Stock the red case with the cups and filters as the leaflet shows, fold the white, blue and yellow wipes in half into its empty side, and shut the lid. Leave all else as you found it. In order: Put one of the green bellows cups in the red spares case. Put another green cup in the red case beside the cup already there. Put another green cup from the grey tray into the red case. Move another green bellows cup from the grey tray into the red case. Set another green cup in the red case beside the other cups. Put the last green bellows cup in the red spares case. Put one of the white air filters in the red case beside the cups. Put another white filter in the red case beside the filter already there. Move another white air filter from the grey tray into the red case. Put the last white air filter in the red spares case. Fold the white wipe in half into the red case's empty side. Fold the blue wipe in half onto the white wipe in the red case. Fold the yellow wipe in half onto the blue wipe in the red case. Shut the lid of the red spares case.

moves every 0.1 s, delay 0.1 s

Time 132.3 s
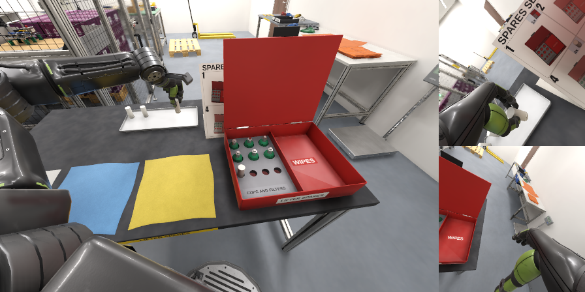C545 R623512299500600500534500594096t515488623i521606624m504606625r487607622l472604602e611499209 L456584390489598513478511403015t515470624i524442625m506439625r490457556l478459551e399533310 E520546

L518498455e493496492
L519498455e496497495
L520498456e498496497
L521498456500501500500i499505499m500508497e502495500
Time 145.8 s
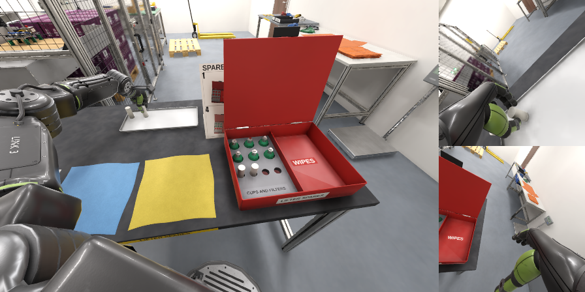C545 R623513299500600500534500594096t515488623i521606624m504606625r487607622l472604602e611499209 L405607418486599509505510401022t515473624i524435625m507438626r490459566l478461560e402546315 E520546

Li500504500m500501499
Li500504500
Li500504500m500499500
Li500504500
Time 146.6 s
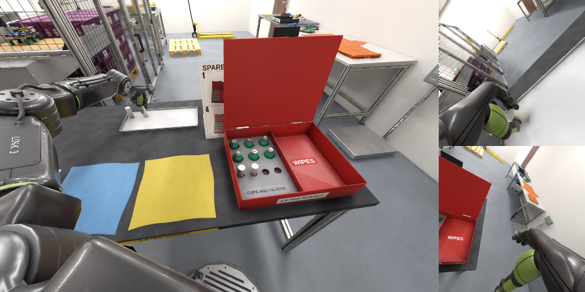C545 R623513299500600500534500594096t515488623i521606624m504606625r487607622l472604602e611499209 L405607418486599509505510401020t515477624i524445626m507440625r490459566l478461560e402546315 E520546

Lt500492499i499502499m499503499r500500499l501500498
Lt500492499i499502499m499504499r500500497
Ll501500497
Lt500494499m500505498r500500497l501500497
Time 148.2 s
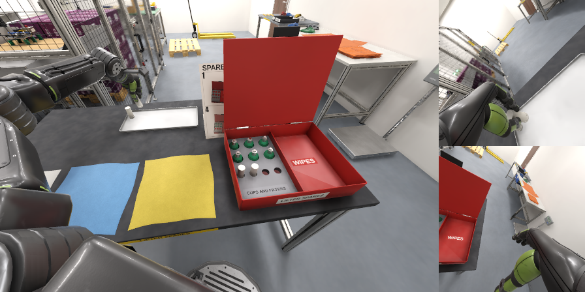C545 R623513299500600500534500594096t515488623i521606624m504606625r487607622l472604602e611499209 L407588410486598510504511401012t516473624i523449625m506441626r490458557l478459551e396540309 E520546

L515491454500502500500r500499499
L516493455
L517495455499501500500i499503499
L518496454499502500500
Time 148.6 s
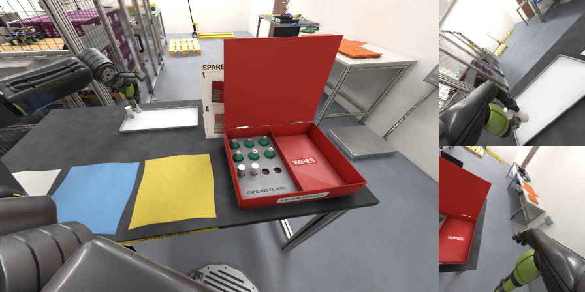C545 R623512299500600500534500594096t515488623i521606624m504606625r487607622l472604602e612499210 L414584391486598511502511401012t516473624i523450624m507442625r490457556l478458551e385542296 E520546

L519496455
L520496455499502500500
L522498457499502500500
L526499458499502500500
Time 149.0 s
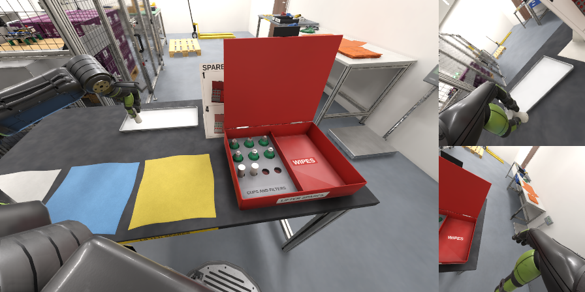C545 R623512299500600500534500594096t515488623i521606624m504606625r487607622l472604602e611499210 L423583372486598511499511401012t516472624i523450625m507442625r490457556l478458551e379548287 E520546

L531499462499502500500
L534499466499503500500
L537499468499503500500
L539500470499502500500
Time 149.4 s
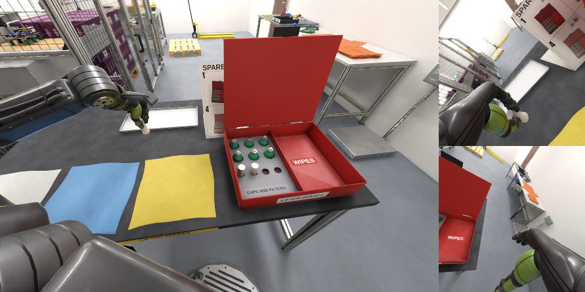C545 R623512299500600500534500594096t515488623i521606624m504606625r487607622l472604602e611499210 L436582356486598512496511401012t516472624i523450625m507442625r490457556l478458551e377550285 E520546

L541500473499503499500e512480519
L542499475499503499500
L542498477499502500500
L543500478499503500500
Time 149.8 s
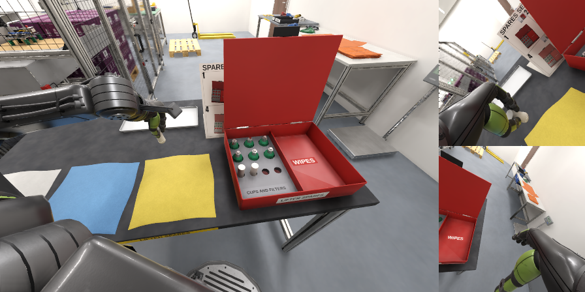C545 R623512299500600500534500594096t515488623i521606624m504606625r487607622l472604602e611499210 L454582345487598512492511401012t516472624i523450625m507442625r490457556l478458551e382542293 E520546

L544499480500503500500
L545499481500503500500e540468532
L546499482500503499500e545467529
L545499484499503499500
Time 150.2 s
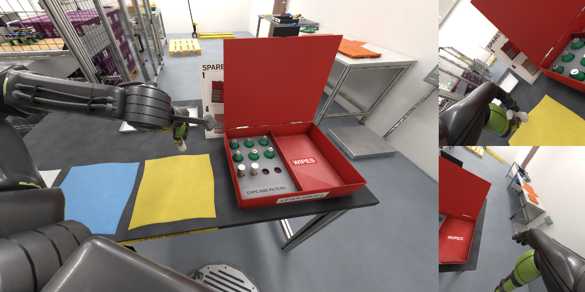C545 R623512299500600500534500594096t515488623i521606624m504606625r487607622l472604602e611499210 L473582336487598512488511401012t516472624i523450625m507442625r490457556l478458551e397529307 E520546

L545499486499503500500
L546499488500503500500
L547499490500503499500t499486496i500502499
L547500491499503499500e552488512
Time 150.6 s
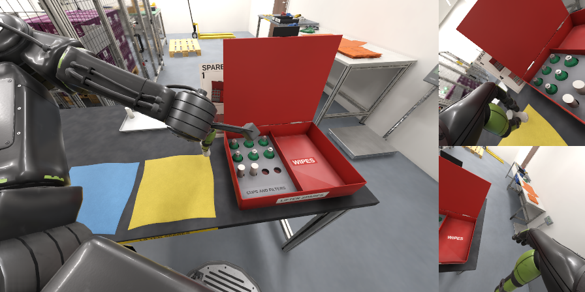C545 R623512299500600500534500594096t515488623i521606624m504606625r487607622l472604602e611499210 L492582331487598513484511402012t516472624i523450625m507442625r490457556l478458551e419519318 E520546

L546500493500503499500
L546500494500503499500
L546501495500503499500
L546502496500503500500
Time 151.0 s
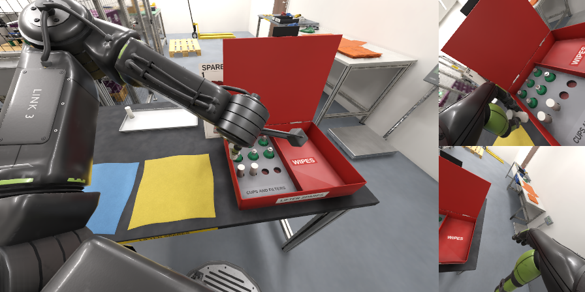C545 R623512299500600500534500594096t515488623i521606624m504606625r487607622l472604602e611499210 L513582329488599513480510402012t515472624i524450624m507441626r490457556l478458551e441516322 E520546

L546503497500503500500e546501499
L545505497500503499500e543503497
L538513499e537509498
L530521501500502499500
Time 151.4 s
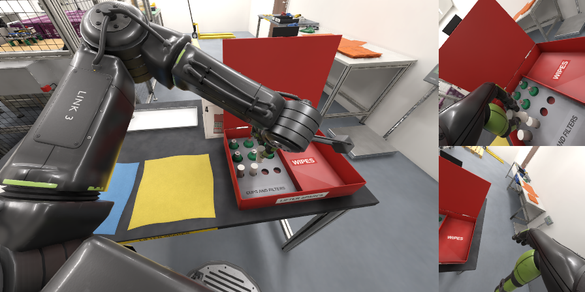C545 R623513299500600500534500594096t515488623i521606624m504606625r487607622l472604602e611499210 L533585328488598513476510403012t515472624i524450624m507441626r490457556l478458551e461517322 E520546

L518527502m498511495
L506529502
L500525502
L498517501
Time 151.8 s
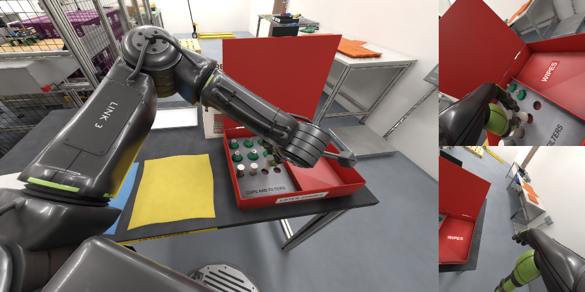C545 R623513299500600500534500594096t515488623i521606624m504606625r487607622l472604602e610499210 L540597329489599513475510404011t516472624i524450624m505441626r490457556l478458551e471524323 E520546

L498508500
L499502499
hold
hold
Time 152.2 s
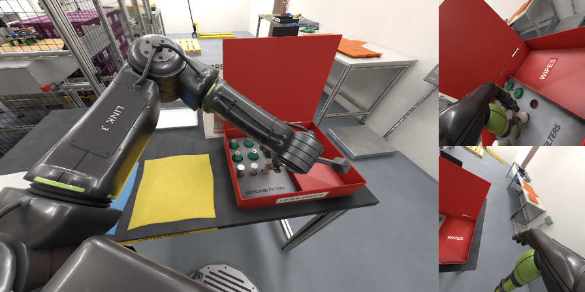C545 R623512299500600500534500594096t515488623i521606624m504606625r487607622l472604602e611499210 L540601329489599513475510404011t516472624i524450624m505441626r490457556l478458551e472527324 E520546

L498499500
hold
L498499500
L497499500
L497499500
hold
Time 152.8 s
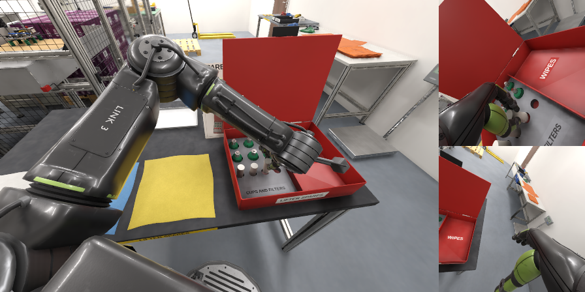C545 R623513299500600500534500594096t515488623i521606624m504606625r487607622l472604602e611499210 L540601329489599513475510404011t516472624i524450624m505441626r490457556l478458551e472527324 E520546

Lt498487496i499501500m501512494
hold
L499499500500500501500
L500500501500500503500
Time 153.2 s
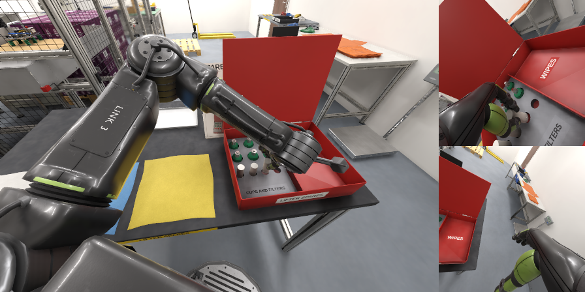C545 R623513299500600500534500594096t515488623i521606624m504606625r487607622l472604602e611499210 L540601329489599513475510404012t515472624i523450625m507441625r490457556l478458551e471527324 E520546

L502500501500500506500
L503501501500500507500
L503503500500500507500e515499494
L501506500
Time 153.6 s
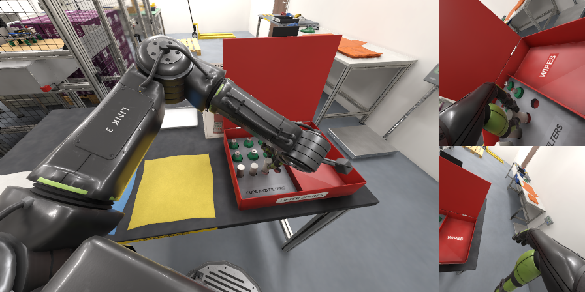C545 R623513299500600500534500594096t515488623i521606624m504606625r487607622l472604602e611499210 L541601330480597513474508404012t514473624i523450624m508441625r490457556l478458551e475527323 E520546

L499506500
L498507500
L498507500t501486496
L499508499
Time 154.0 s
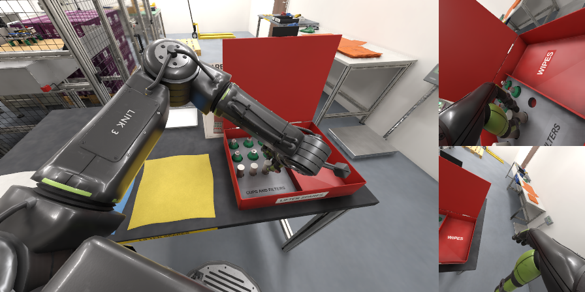C545 R623512299500600500534500594096t515488623i521606624m504606625r487607622l472604602e610499210 L541605330478597513474507404012t514473624i523450624m508441625r490457556l478458551e477528322 E520546

L499507499
hold
hold
hold
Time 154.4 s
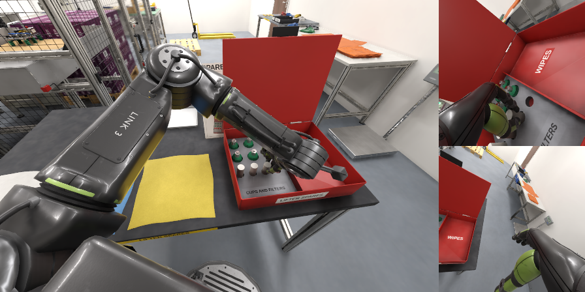C545 R623513299500600500534500594096t515488623i521606624m504606625r487607622l472604602e610499210 L541607330478597513474507404012t515472624i523450625m508441625r490457556l478458551e478530323 E520546

Lt500490498i500499500m498508496
Lt500497499i500499500m499502499
Lt500501500i500499500m500499500
Lt500504500i500497500m501497500
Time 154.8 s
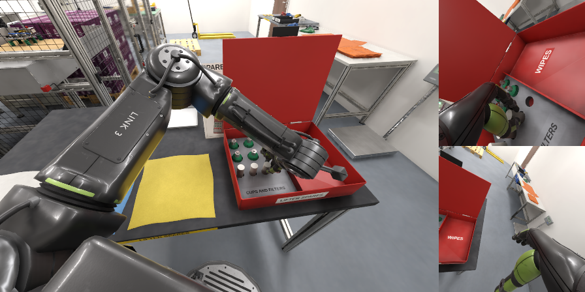C545 R623513299500600500534500594096t515488623i521606624m504606625r487607622l472604602e611499210 L541607330478597513474507404013t515473624i523449624m506440626r490457556l478458551e478530323 E520546

Lt500505500i501493501m501494500
Lt500514500i500479501m500486499r500501502l500501501
Lt500508500i500485500r500502506l501502505
Lt500502500i500485500m499492500r500501505l500502504
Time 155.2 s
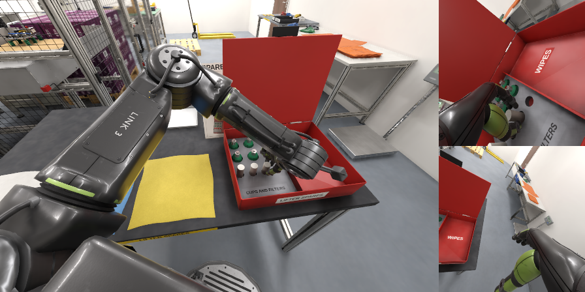C545 R623513299500600500534500594096t515488623i521606624m504606625r487607622l472604602e610499210 L541607330478597513474507404034t515482624i524436625m507430625r490458557l478459551e478530323 E520546

Lr500501503l501501506
Lr500502503
Lr500502503l501500504
Lr500501503l500500502
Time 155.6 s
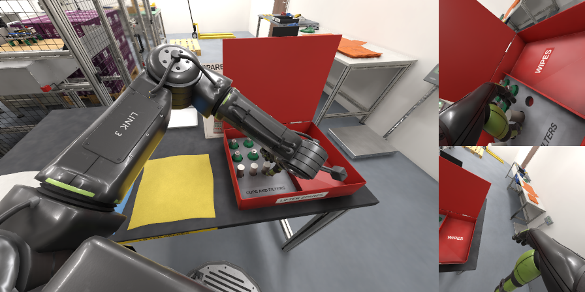C545 R623513299500600500534500594096t515488623i521606624m504606625r487607622l472604602e610499210 L541607330478597513474507404041t515481624i524426625m507425625r490460563l479461558e478530323 E520546

hold
Lr500499501
Lr500499501
Lr500499501
hold
Lr500500501
hold
L500499499
hold
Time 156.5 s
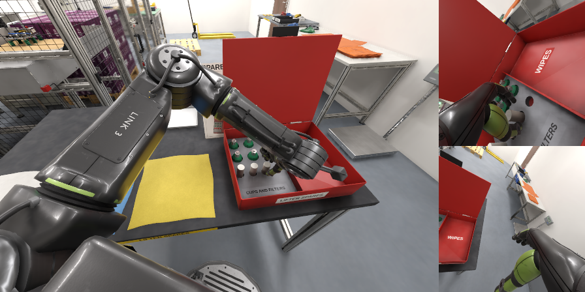C545 R623513299500600500534500594096t515488623i521606624m504606625r487607622l472604602e610499210 L541607330478597513474507404041t515481624i524426625m507425625r490460566l478461559e478530323 E520546

hold
L499498499
L499490499
L498481498
L496472498
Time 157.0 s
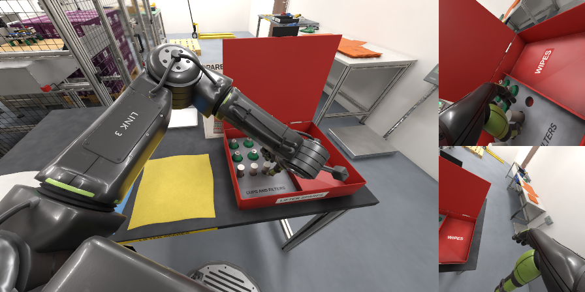C545 R623513299500600500534500594096t515488623i521606624m504606625r487607622l472604602e610499210 L541606330478597513474507404041t515481624i524426625m507425625r490460566l478461559e478529322 E520546

L492467499500499500500e490480496
L482467500500498500500e483478497
L471471500500497500500
L461480502500497499500
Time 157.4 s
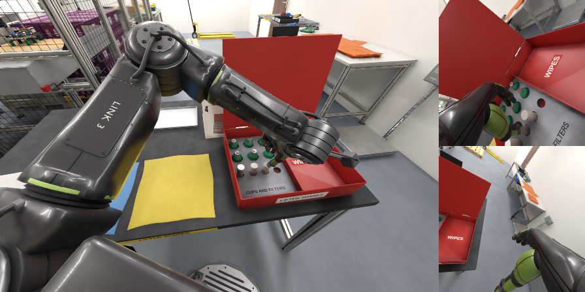C545 R623512299500600500534500594096t515488623i521606624m504606625r487607622l472604602e610499210 L537593330478597513476507403041t515481624i524426625m507425625r490460566l478461559e472521321 E520546

L455488504500497499500
L453493506500496499500
L453495507500496499500e457495501
L453496507501496499500e455496498
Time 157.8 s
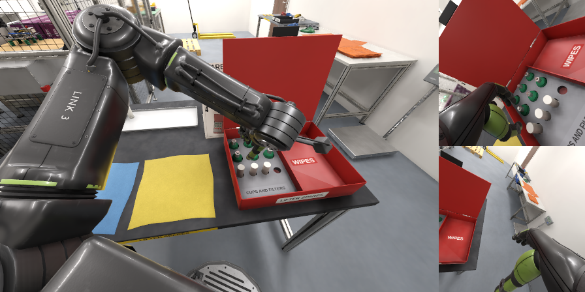C545 R623512299500600500534500594096t515488623i521606624m504606625r487607622l472604602e611499210 L520587331480597512481508402041t515481624i524426625m507425625r490460566l478461559e455518323 E520546

L453497508501496500500e453499497
L453498509500496500500e452503495
L453498510500497500500e451505492
L453499510500497500500e450508489
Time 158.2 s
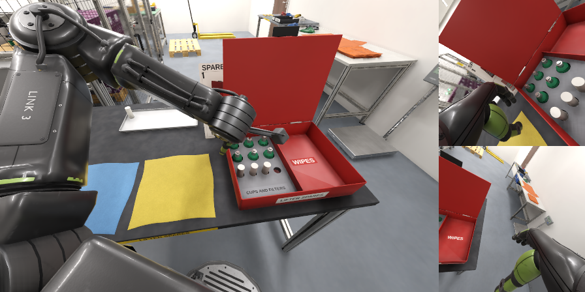C545 R623512299500600500534500594096t515488623i521606624m504606625r487607622l472604602e611499210 L500586335480597511486509401041t515481624i524426625m507425625r490460566l478461559e434517322 E520546

L453499510500497499500e450510484
L453499510500497499500
L453499510501497500500
L454499510501497500500
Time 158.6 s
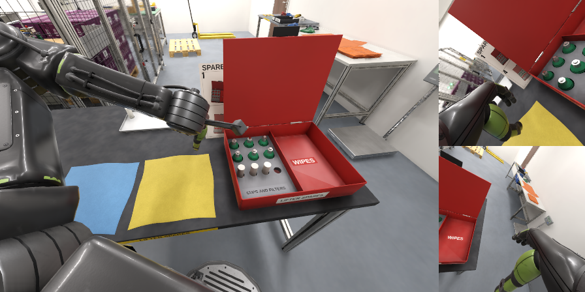C545 R623512299500600500534500594096t515488623i521606624m504606625r487607622l472604602e611499210 L480586339481598510491509401041t515481624i524426625m507425625r490460566l478461559e412522315 E520546

L453499511500497500500
L453500511500497500500
L454500512501497500500
L455499513501497500500
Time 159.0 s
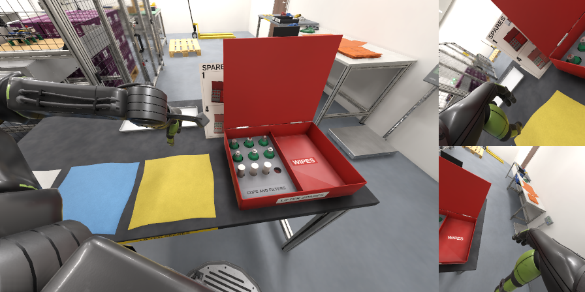C545 R623512299500600500534500594096t515488623i521606624m504606625r487607622l472604602e611499210 L460586344482598510495509401041t515481624i524426625m507425625r490460566l478461559e392533303 E520546

L455499513
L455499514500498499500
L456500516500497499500
L457500517501497500500
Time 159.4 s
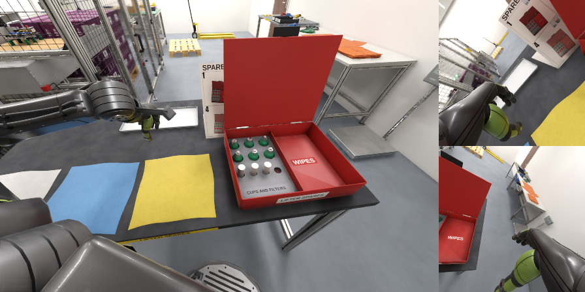C545 R623512299500600500534500594096t515488623i521606624m504606625r487607622l472604602e611499210 L440586350483598509498509400041t515481624i524426625m507425625r490460566l478461559e379547288 E520546

L457500519501497500500
L459500521
L461500523500498500500e498512490
L463500527500497500500
